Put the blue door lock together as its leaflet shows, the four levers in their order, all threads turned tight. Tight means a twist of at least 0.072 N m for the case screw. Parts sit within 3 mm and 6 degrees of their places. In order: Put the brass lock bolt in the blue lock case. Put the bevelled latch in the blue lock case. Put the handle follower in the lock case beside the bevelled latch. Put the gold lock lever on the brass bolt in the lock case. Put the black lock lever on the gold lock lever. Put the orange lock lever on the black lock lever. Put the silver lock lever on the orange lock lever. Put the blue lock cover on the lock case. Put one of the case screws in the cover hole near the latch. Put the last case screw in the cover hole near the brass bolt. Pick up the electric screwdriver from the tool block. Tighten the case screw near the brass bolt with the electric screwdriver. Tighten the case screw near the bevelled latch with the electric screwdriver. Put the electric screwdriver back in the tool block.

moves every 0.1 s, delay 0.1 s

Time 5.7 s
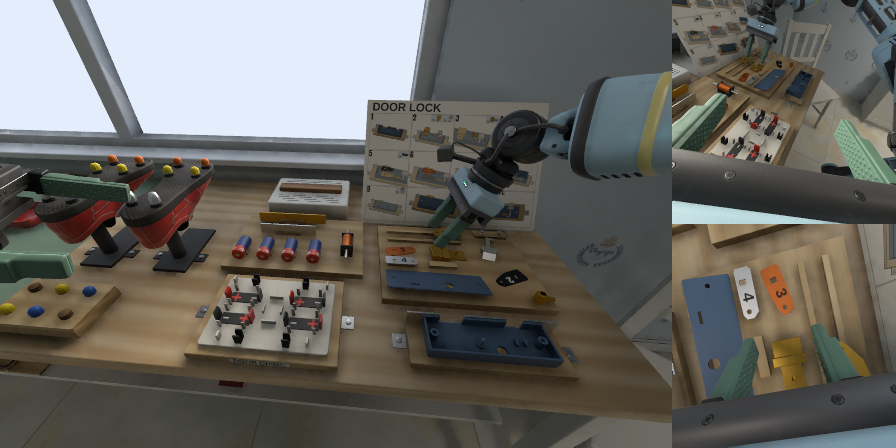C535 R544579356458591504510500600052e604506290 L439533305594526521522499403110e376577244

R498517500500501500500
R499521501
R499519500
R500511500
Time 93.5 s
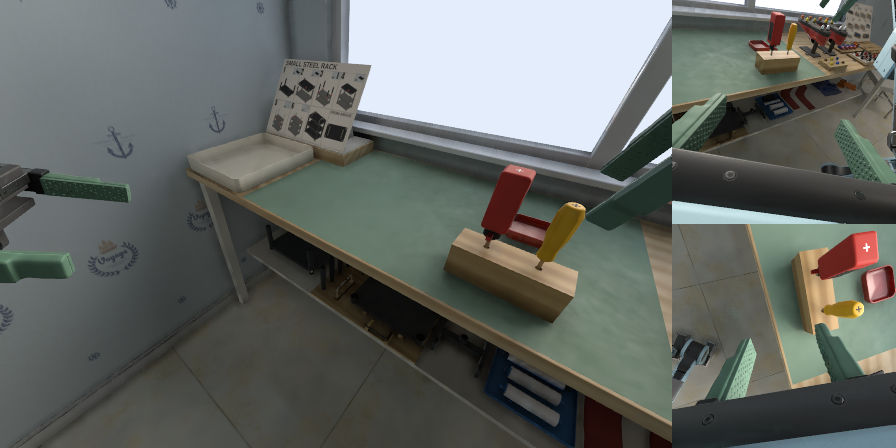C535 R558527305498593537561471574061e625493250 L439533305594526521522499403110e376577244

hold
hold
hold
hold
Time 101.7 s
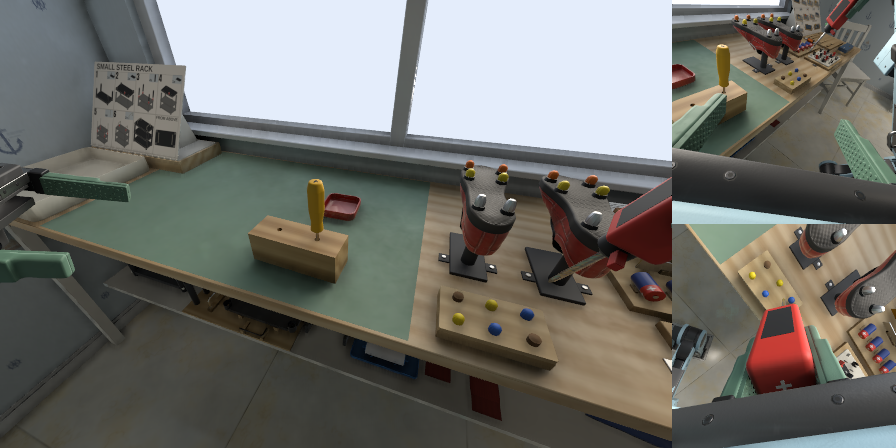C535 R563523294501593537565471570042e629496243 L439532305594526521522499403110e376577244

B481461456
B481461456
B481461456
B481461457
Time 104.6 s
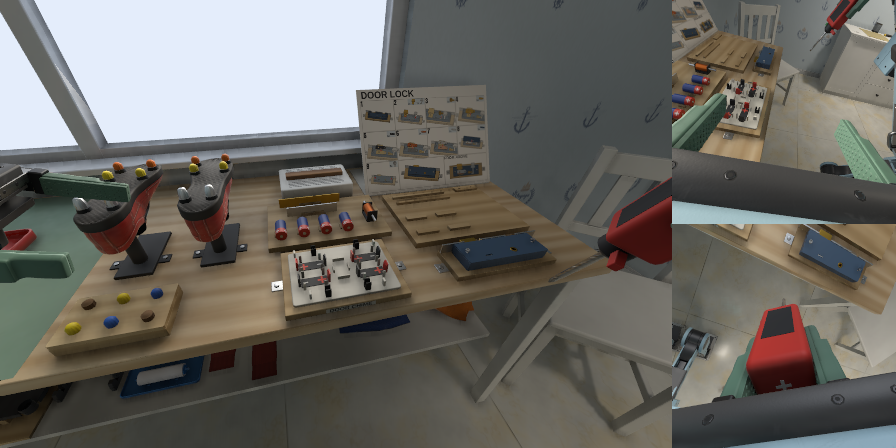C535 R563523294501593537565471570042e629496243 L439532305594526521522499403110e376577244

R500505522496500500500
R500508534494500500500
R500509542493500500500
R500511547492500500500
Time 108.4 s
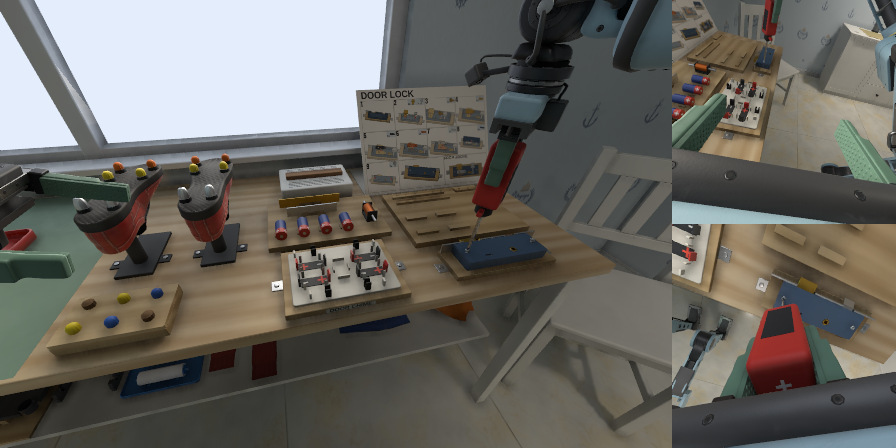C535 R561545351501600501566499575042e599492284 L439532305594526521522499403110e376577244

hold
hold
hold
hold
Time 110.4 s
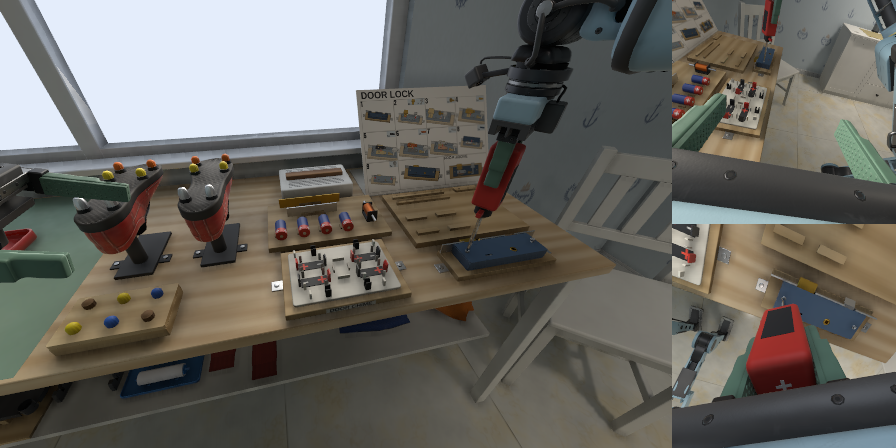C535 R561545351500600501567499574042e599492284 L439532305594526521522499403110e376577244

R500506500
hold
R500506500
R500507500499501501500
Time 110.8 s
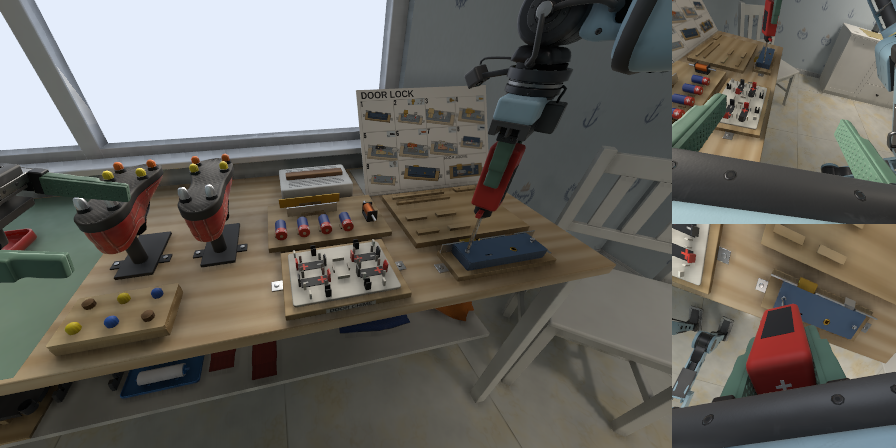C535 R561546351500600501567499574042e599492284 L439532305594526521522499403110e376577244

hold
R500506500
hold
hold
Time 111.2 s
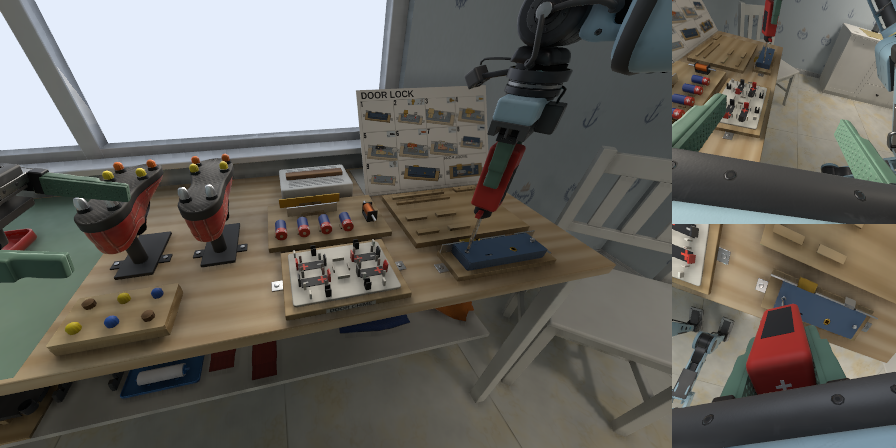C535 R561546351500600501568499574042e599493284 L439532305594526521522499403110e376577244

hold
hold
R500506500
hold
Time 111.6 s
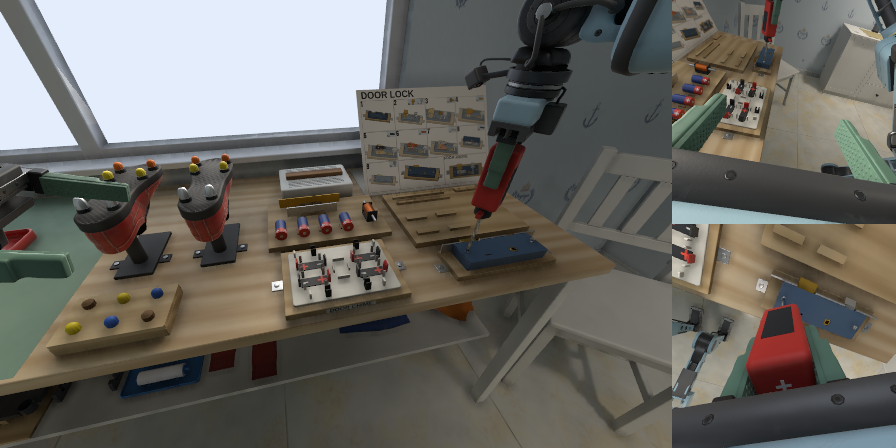C535 R561546351500600501567499574042e599493284 L439532305594526521522499403110e376577244

hold
R500506500499502501500
hold
R500500501500500500500
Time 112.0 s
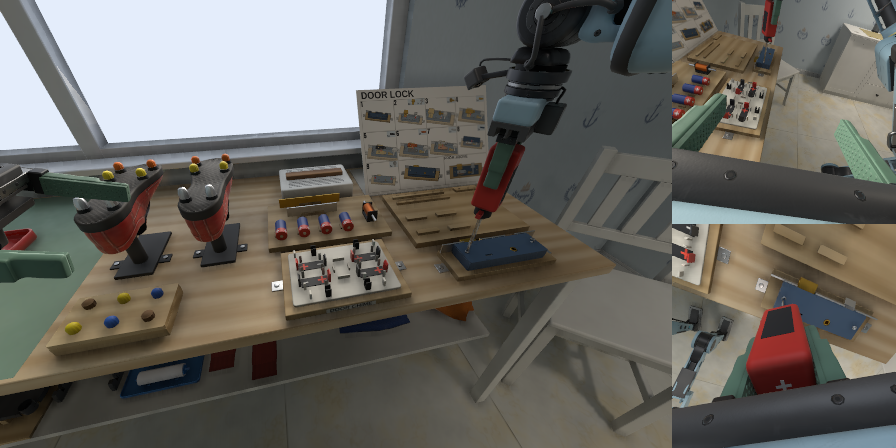C535 R561546351501600501567499574042e599493284 L439532305594526521522499403110e376577244

hold
hold
hold
hold
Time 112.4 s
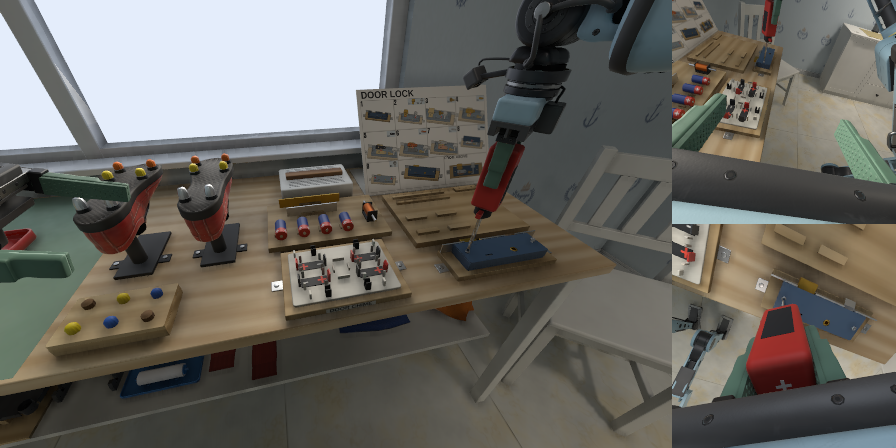C535 R561546351501600500566499575042e599492284 L439532305594526521522499403110e376577244

R502490500
R506482501500500501500
R523478505
R540480507501501499500
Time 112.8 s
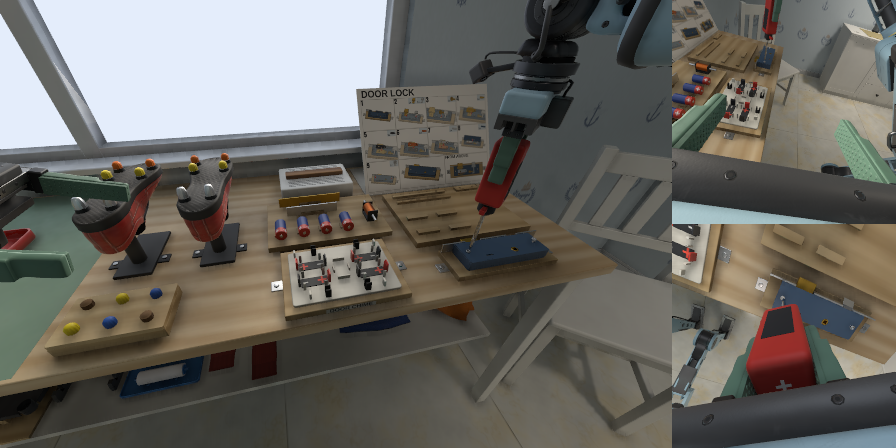C535 R563542351499600500566501575042e600492283 L439532305594526521522499403110e376577243

R551493510
R555498513
R554499512
R550499510
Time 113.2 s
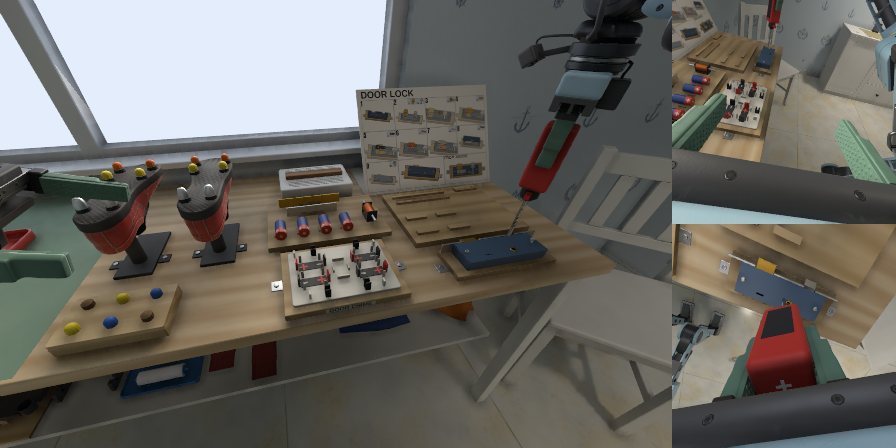C535 R585539356500600500567500574042e604494282 L439532305594526521522499403110e376577243

R537502508
R523505505
R510504502
hold
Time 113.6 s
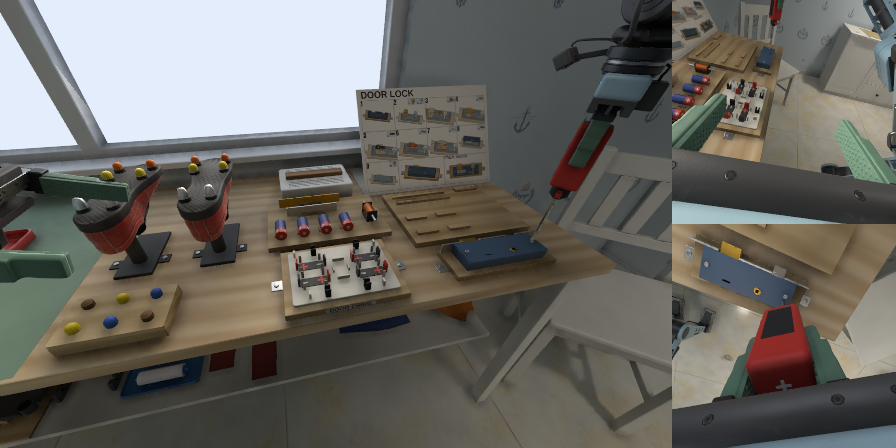C535 R599541359500600500567500574042e606498283 L439532305594526521522499403110e376577243

hold
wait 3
R499498500
hold
R499499500
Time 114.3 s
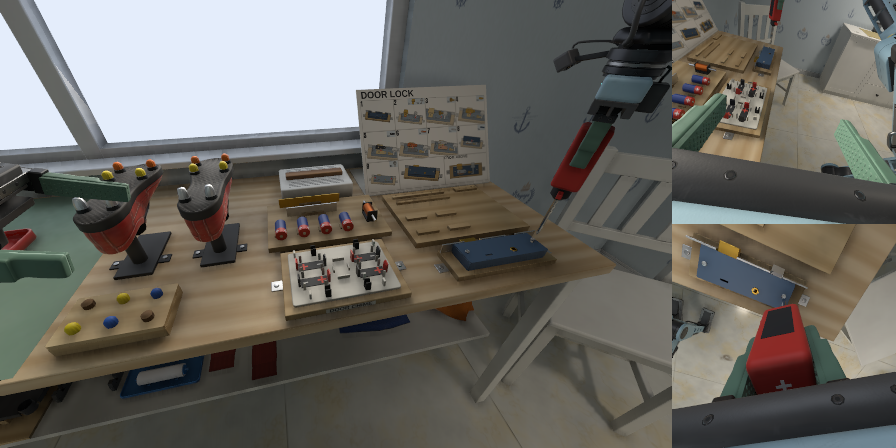C535 R599541359500600500567500574042e606498283 L439532305594526521522499403110e376577244

hold
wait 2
R500503500
R500507501
R500509501
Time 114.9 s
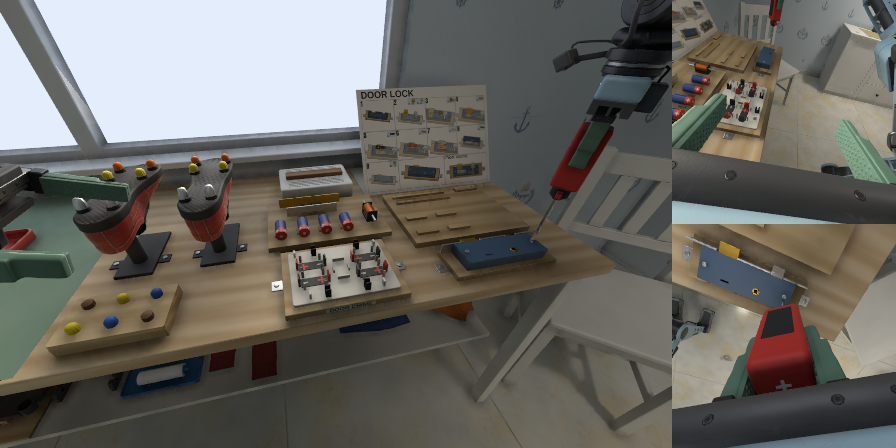C535 R599541359500600500567500574042e606499283 L439532305594526521522499403110e376577244

R500508500
R500507499500501500500
R500506500
R500507500
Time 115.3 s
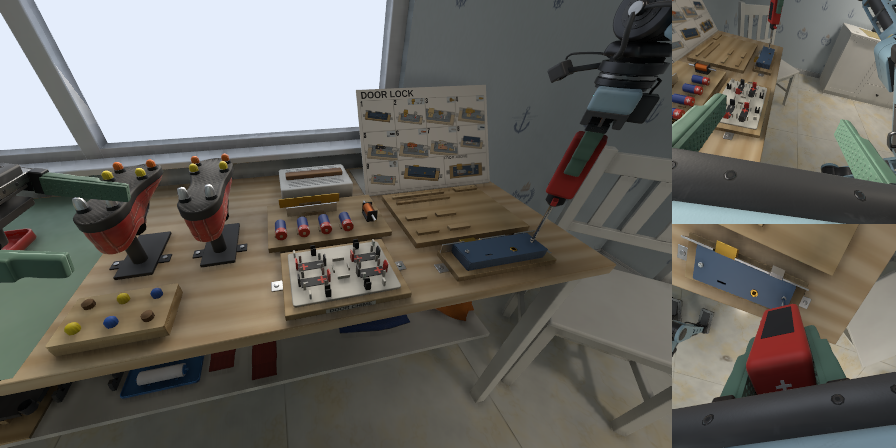C535 R599545360500600500567500574042e607499283 L439532305594526521522499403110e376577244

hold
hold
R501506501
hold
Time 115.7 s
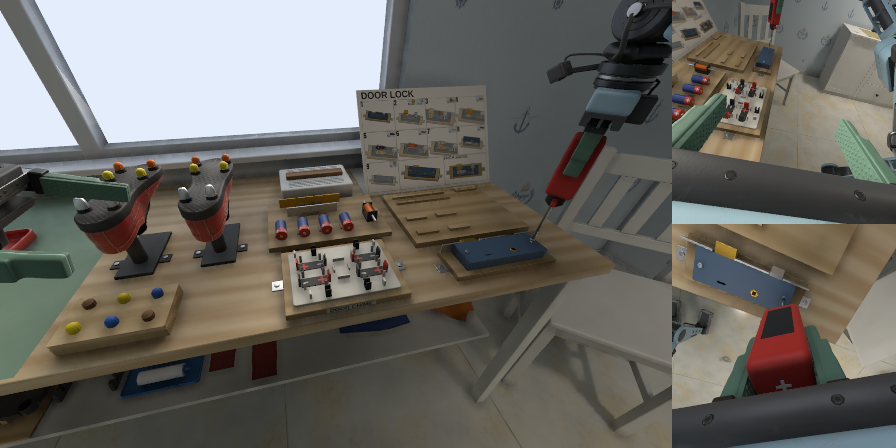C535 R599545360501600501567499574042e607499283 L439532305594526521522499403110e376577244

hold
hold
hold
R501506501
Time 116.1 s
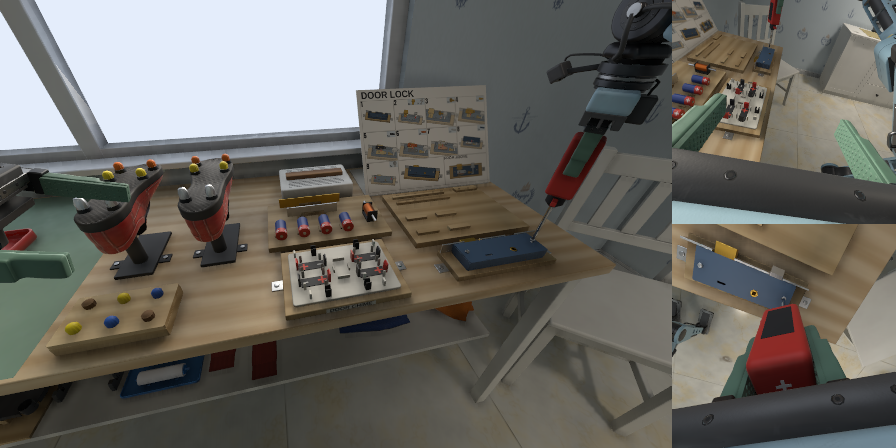C535 R599545360501600500567499574042e607499283 L439532305594526521522499403110e376577244

R501506501500501501500
hold
hold
hold
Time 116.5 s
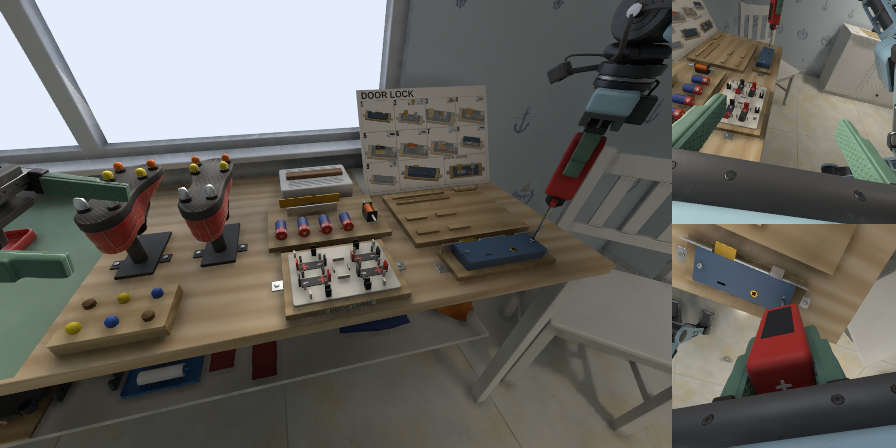C535 R599545360500600500568499573042e607500284 L439532305594526521522499403110e376577244

R500506500
hold
R501506501
R501506501
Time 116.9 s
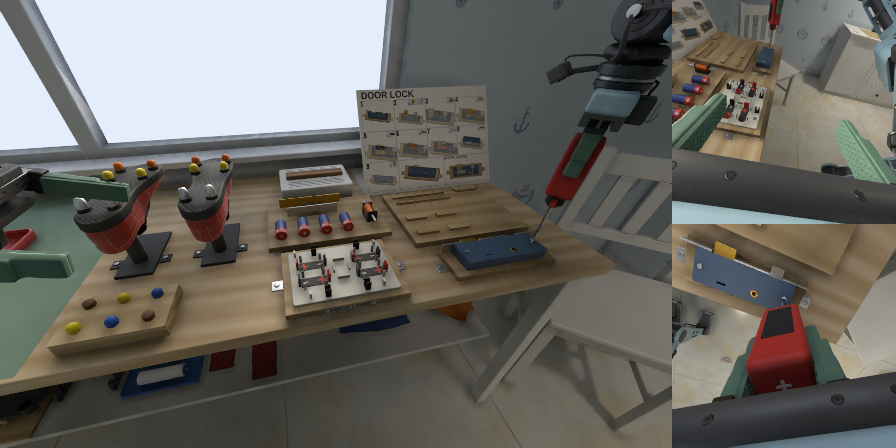C535 R599545360501600501568499573042e607499283 L439532305594526521522499403110e376577244

R501506501500501501500
hold
hold
hold
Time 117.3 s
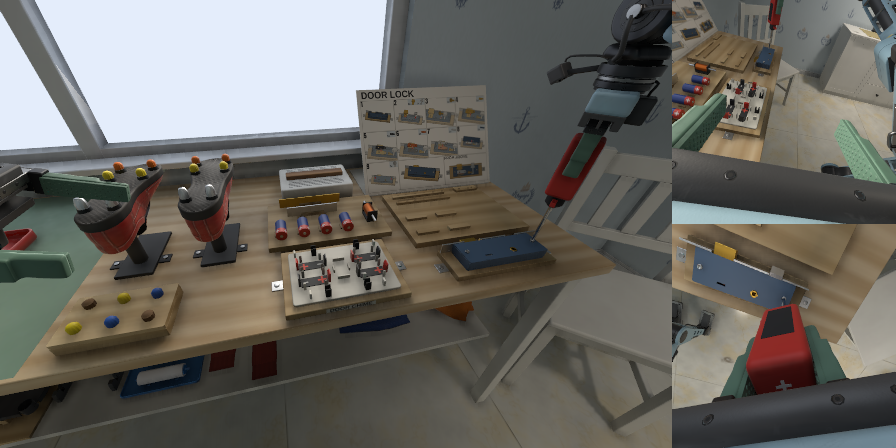C535 R599545360500600500569499573042e607500283 L439532305594526521522499403110e376577244

R500506501
hold
hold
R501506501
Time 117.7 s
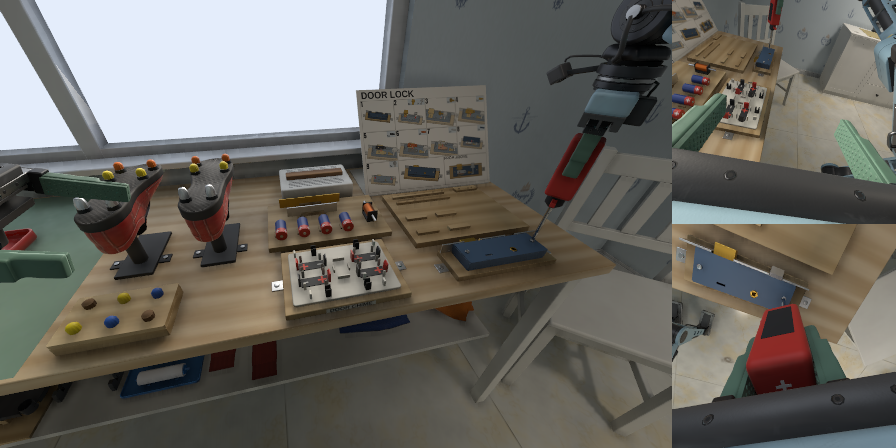C535 R599545360501600500569499573042e607500283 L439532305594526521522499403110e376577244

R501506500500501501500
hold
hold
R500506501
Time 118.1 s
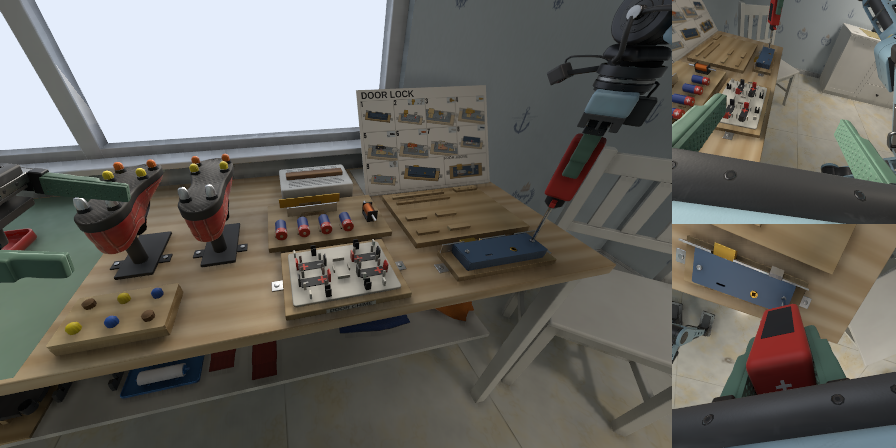C535 R599545360500600501569499572042e607500283 L439532305594526521522499403110e376577244

hold
hold
R501506501
hold
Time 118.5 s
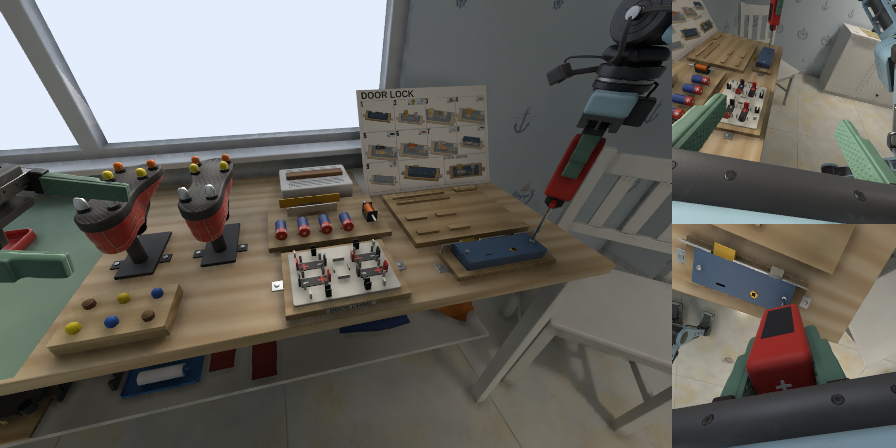C535 R599546360501600500569499572042e607500283 L439532305594526521522499403110e376577244

R501506500500501501500
hold
R500507501
R500506501
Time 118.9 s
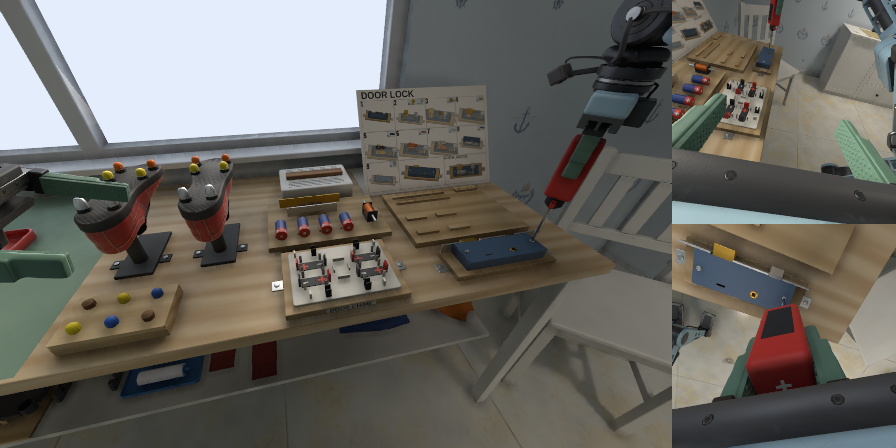C535 R599546360500600501570499572042e608500283 L439532305594526521522499403110e376577244

hold
hold
hold
hold
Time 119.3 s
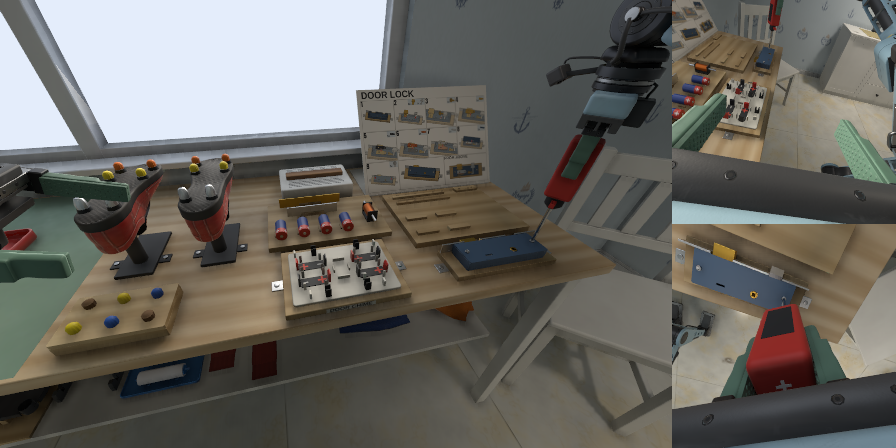C535 R599546360501600500569499572042e607500283 L439532305594526521522499403110e376577244

hold
R500500501500500500500
hold
hold
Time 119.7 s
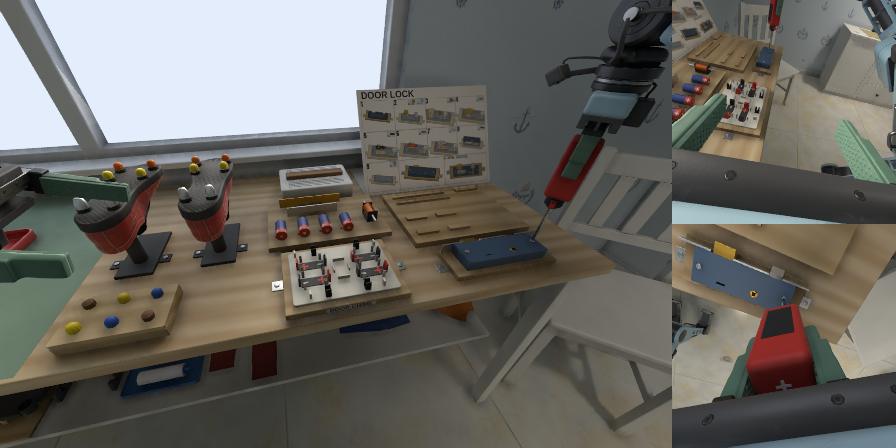C535 R599546360501600500567499574042e607500284 L439532305594526521522499403110e376577244

hold
hold
R499491498502501500500
R497481495504499500500
R492465489509499501500
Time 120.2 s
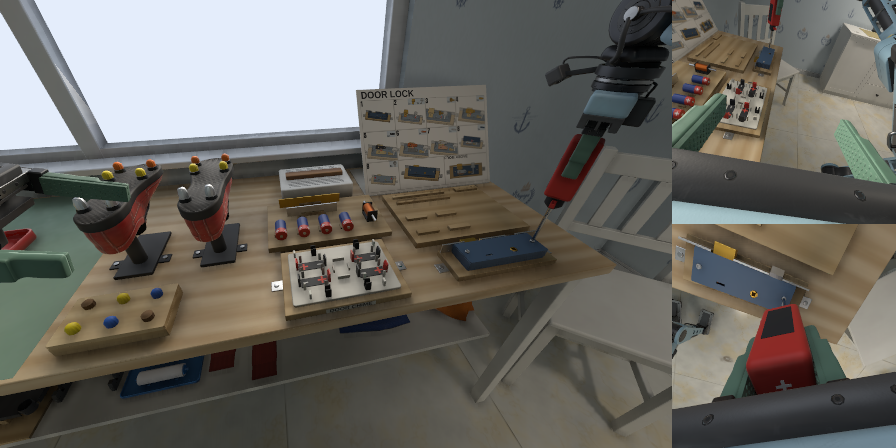C535 R599546359501600500568499573042e607499283 L439532305594526521522499403110e376577243

R487453482513499501500
R483460476513499501500
R481468471511499501500
R477478464509500501500
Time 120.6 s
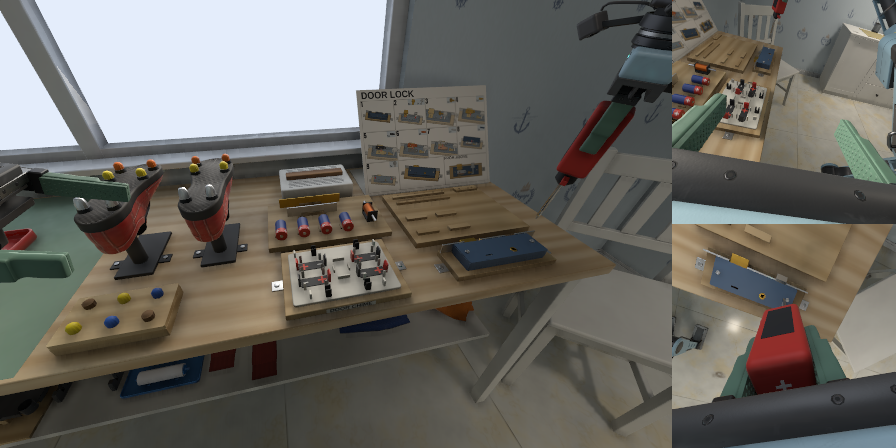C535 R594530353500599517567488573042e614493271 L439532305594526521522499403110e376577244

R473487457507500500500e522504470
R472495454504500500500e519507475
R471499454503500501500e515506477
R471499454503500501500
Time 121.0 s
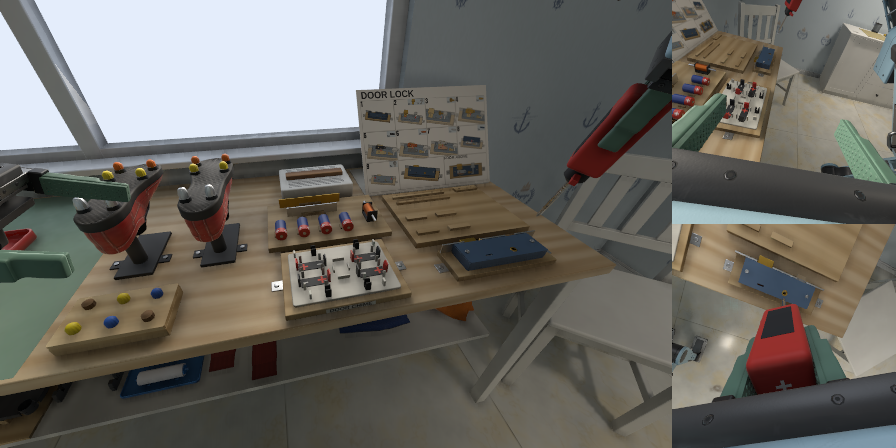C535 R583524335500596528567479571042e623494258 L439532305594526521522499403110e376577244

R472499454503499500500
R472499453503499500500
R471499453502500501500
R472498455502500501500
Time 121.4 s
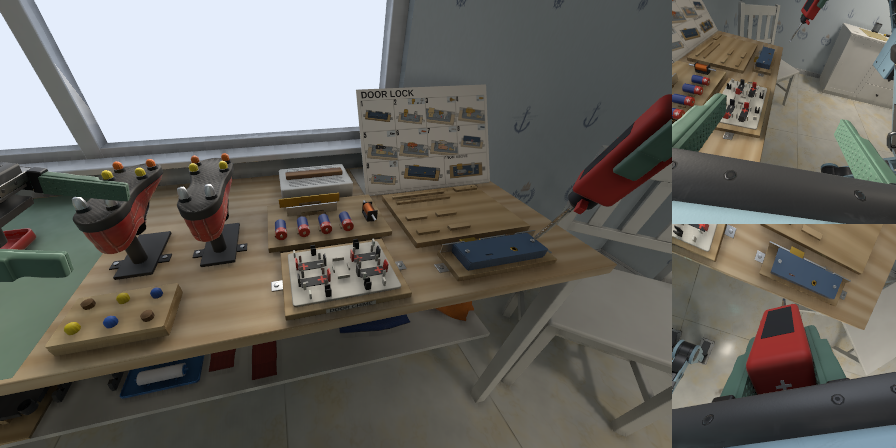C535 R571524315499594534566475571042e627495249 L439532305594526521522499403110e376576244

R474498458503500500500
R480499467
R486499478501500500500
R492500489
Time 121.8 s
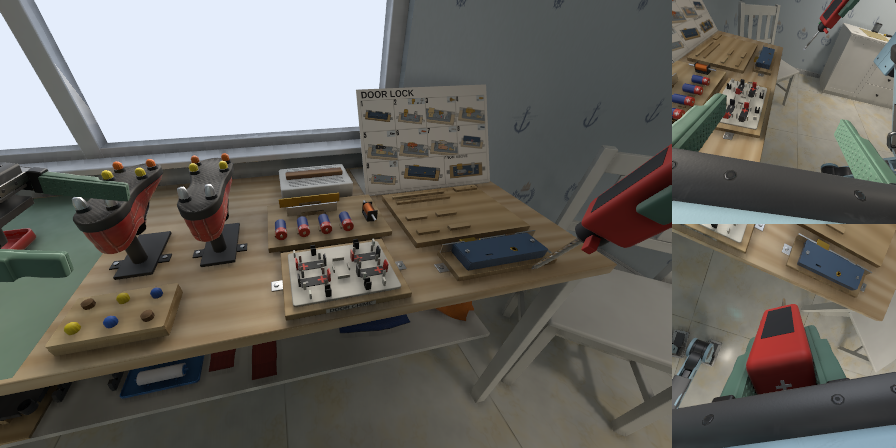C535 R561523298499593538567472569042e627492242 L439532305594526521522499403110e376577244

hold
R500499500
hold
hold
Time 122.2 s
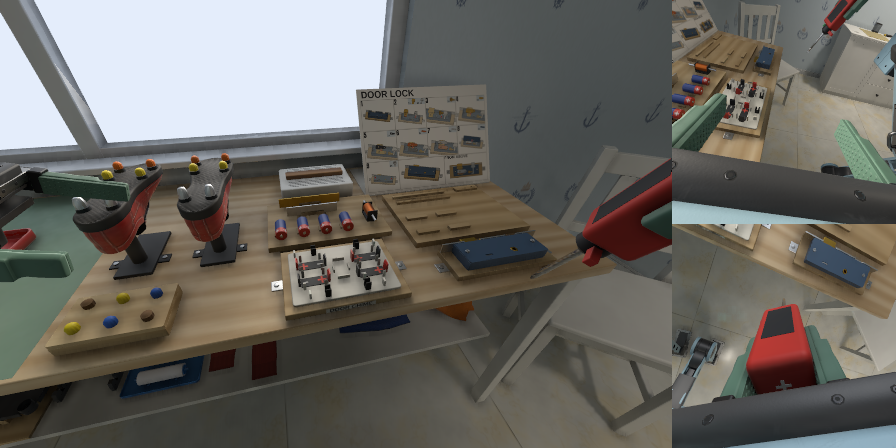C535 R559524295499593538567472569042e626491241 L439532305594526521522499403110e376576244

hold
B500501501
B501503503
B503505506
B504508509
